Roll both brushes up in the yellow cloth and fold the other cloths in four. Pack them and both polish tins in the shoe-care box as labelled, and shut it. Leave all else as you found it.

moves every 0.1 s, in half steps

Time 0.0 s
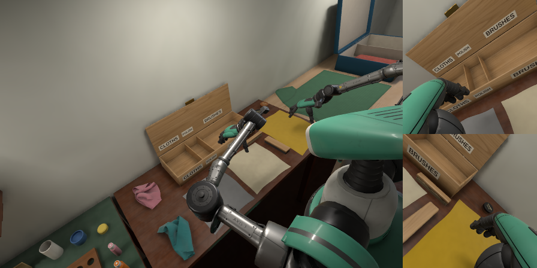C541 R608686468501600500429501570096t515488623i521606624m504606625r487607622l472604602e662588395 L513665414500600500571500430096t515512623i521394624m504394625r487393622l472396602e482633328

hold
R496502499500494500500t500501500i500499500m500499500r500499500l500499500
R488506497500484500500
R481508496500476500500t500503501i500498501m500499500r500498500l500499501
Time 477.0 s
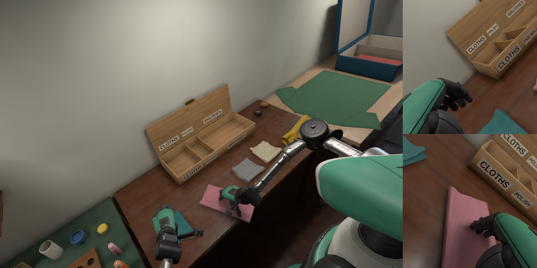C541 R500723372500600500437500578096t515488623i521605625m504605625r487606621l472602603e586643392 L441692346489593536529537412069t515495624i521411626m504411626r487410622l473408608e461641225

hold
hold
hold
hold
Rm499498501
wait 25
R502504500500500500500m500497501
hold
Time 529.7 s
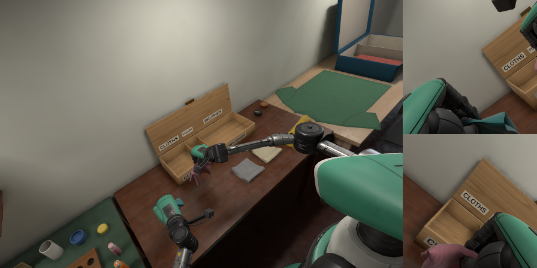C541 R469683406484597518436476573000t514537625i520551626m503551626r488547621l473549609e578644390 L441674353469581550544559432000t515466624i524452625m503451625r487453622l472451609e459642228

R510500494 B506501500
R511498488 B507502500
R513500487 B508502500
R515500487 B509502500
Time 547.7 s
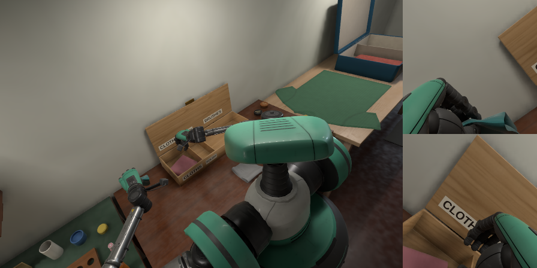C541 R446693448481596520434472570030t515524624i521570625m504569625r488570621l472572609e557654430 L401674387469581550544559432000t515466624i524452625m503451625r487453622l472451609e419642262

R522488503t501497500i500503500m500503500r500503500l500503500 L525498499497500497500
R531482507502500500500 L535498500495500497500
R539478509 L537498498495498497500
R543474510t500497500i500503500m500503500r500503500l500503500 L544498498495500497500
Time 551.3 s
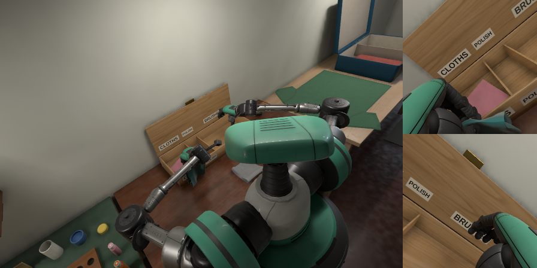C541 R509680474481595524440469574079t515500625i521594625m503594625r487594621l472596607e615641420 L461691417492599512556514418000t514466624i524452625m503451626r487453622l472451609e423653325

L484516523493500496500
L483516521493500494500
L483516521495500495500
L483514523493500494500
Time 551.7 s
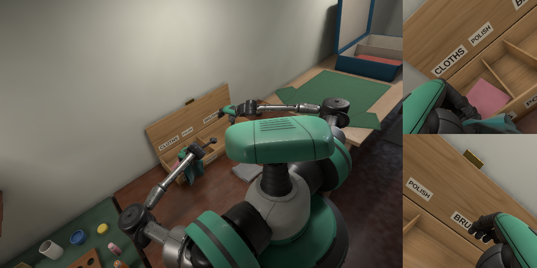C541 R509680474481595524440469574079t515500625i521594625m503594625r487594621l472596607e615641420 L458694421496600507556508418000t514466624i524452625m503451626r487453622l472451609e424654327

L483514523493500496500
L483514521493500496500
L485514521495500495500
L485514521493500494500
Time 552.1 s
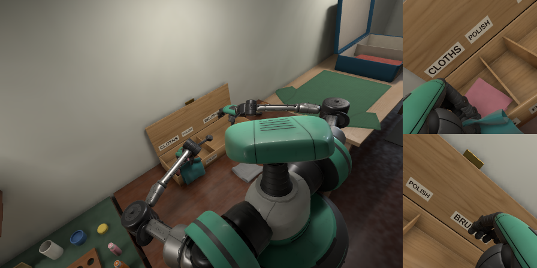C541 R509680474481595524440469574079t515500625i521594625m503594625r487594621l472596607e615641420 L454697426499600502557502418000t515466624i524452625m503450626r487453622l472451609e426655330

L483514521493500494500e507494514
L483512521493500496500
L483512521493500496500
L485512521493500494500
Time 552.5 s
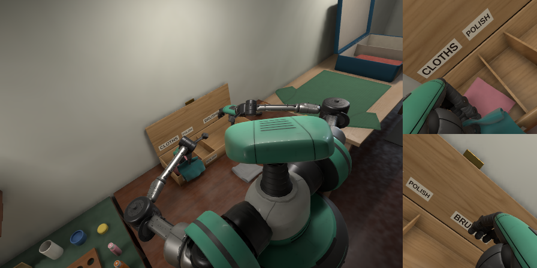C541 R509680474481595524440469574079t515500625i521594625m503594625r487594621l472596607e615641420 L451700430503600496557495418000t515466624i524452625m503450626r487453622l472451609e428654333

L485512521493500494500
L483512519495500497500
L486510517495500497500
L489508514495500497500
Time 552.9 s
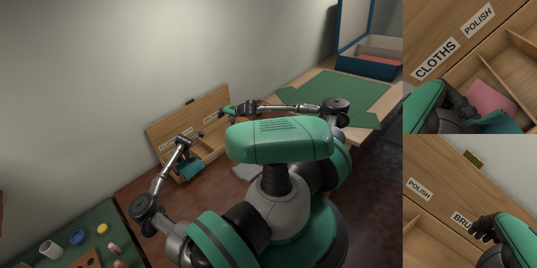C541 R509680474481595524440469574079t515500625i521594625m503594625r487594621l472596607e615641420 L448702433506599492556490418000t515466624i524452625m503450626r487453622l472451609e430654336

L493504511497500497500
L496502507
hold
hold
hold
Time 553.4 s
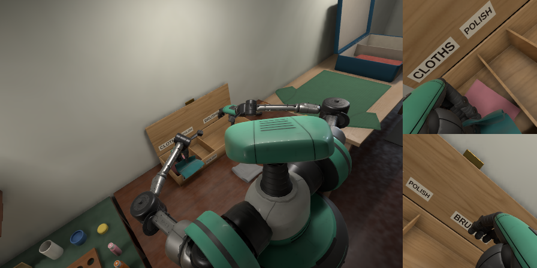C541 R509680474481595524440469574079t515500625i521594625m503594625r487594621l472596607e615641420 L447703435507599490556488418000t515466624i524452625m503450626r487453622l472451609e432654338

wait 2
L497502503498500500500
L496506507
L495508513497500497500
L494510515495498497500
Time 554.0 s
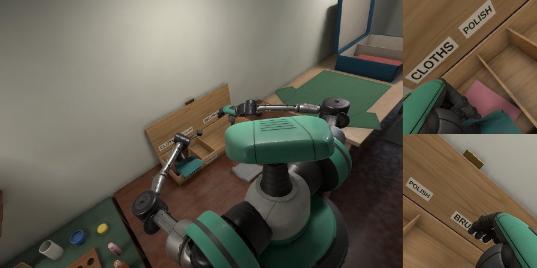C541 R509680474481595524440469574079t515500625i521594625m503594625r487594621l472596607e615641420 L447704436508599489556486418000t515466624i524452625m503450626r487453622l472451609e433654339

L494510519495498497500
L496510519497500497500
L494512519497500497500
L492512519497498497500
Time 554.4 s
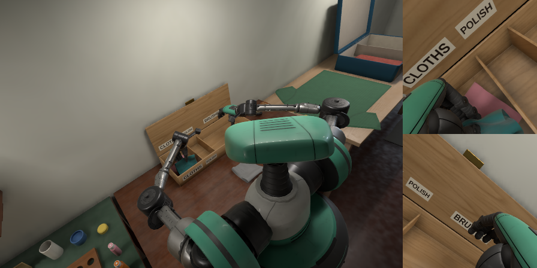C541 R509680474481595524440469574079t515500625i521594625m503594625r487594621l472596607e615641420 L445706440510598485556482419000t515466624i524452625m503450626r487453622l472451609e437654343

L492512517497498497500
L493510515497498497500
L493510515497498497500
L491508514
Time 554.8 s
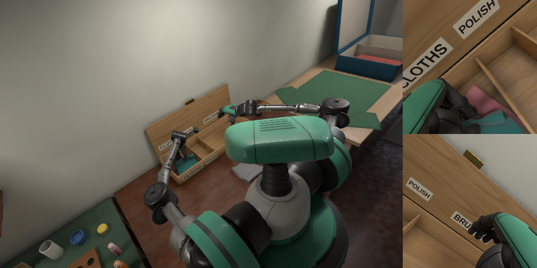C541 R509680474481595524440469574079t515500625i521594625m503594625r487594621l472596607e615641420 L444709443512598483557479421000t514466624i524452625m503450626r487453622l472451609e441654347

L491510512498498500500
L491510512498498500500
L491510512498498498500
L491508512498498498500
